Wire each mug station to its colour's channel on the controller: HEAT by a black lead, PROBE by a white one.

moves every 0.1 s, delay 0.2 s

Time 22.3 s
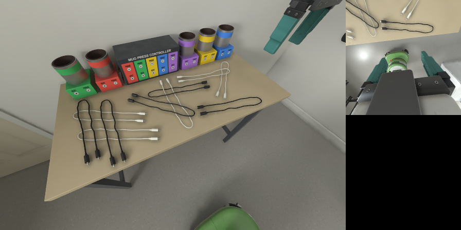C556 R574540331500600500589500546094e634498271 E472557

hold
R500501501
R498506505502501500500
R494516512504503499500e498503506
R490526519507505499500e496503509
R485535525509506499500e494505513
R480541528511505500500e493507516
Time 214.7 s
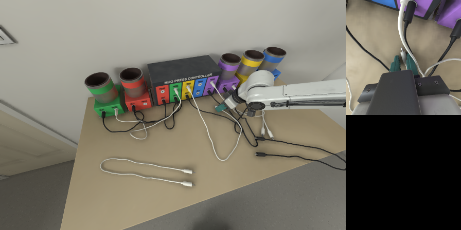C554 R563623348474593528574500568013e626525274 E486554

hold
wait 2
R501490497e501488498
R504478493
R511466488500501500500
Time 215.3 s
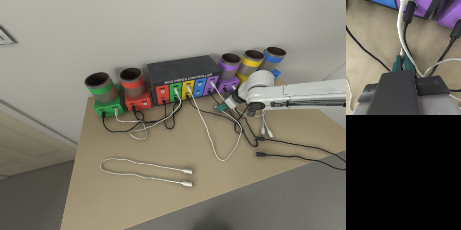C554 R563623348474593527574500568012e626524274 E486554

R520462485500503500500
R536468489500506499500e513466472
R549480498499509499500
R555490511499512500500
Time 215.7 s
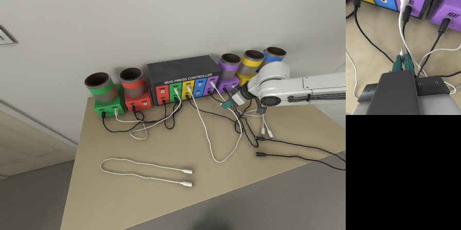C554 R569609343476593529576500565011e631511265 E486554

R556497521499513500500e504497492
R556501527499513499500e500502501
R555502530499514498500e499509506
R553504532499514499500e497514511
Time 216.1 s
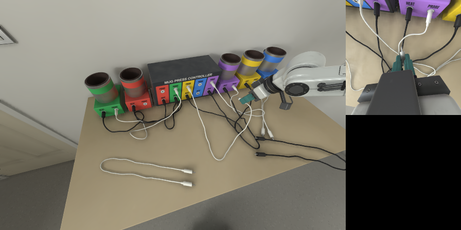C554 R592605348481593531586500552011e633508261 E486554

R551505533499514499500
R549507536499512499500
R545508539499510499500
R536511542500507499500e480529532
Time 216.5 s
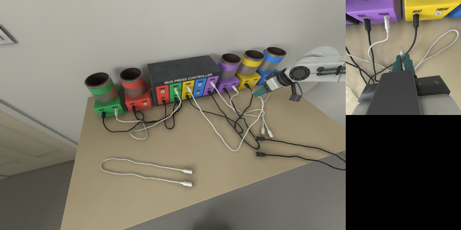C554 R614607361488594532594500534012e631516266 E486554

R525513540500504499500
R512512533
R503510524
R499505513
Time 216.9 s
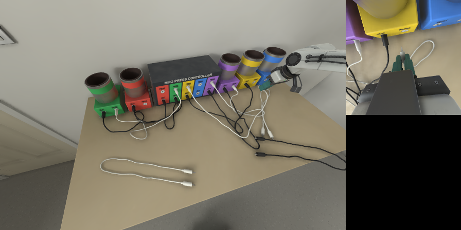C554 R628612377491594532597500526012e622529279 E486554

hold
hold
hold
hold
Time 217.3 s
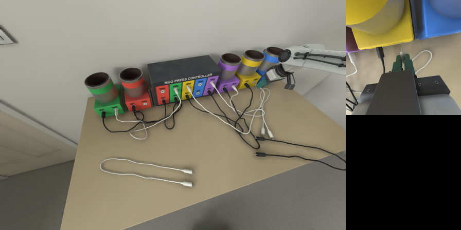C554 R628614382492594532597500526012e619532282 E486554

R499499503502501501500
R498499505503501501500
R498500505
R498500505
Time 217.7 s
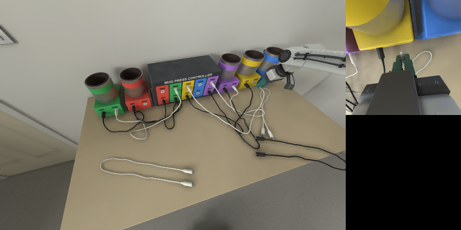C554 R627614383491593534597500525012e619532282 E486554

R498500505
R498499505
R498499507
R497499509
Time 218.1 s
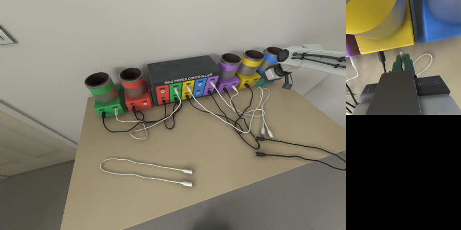C554 R627614385491593535597500525011e617533284 E486554

R497499511
R497499511
R496499514
R496499515503500500500
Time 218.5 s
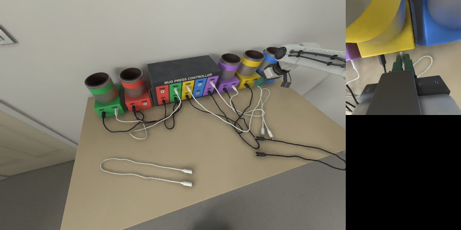C554 R626615387491594533597501525012e613535287 E486554

hold
R496498512
hold
hold
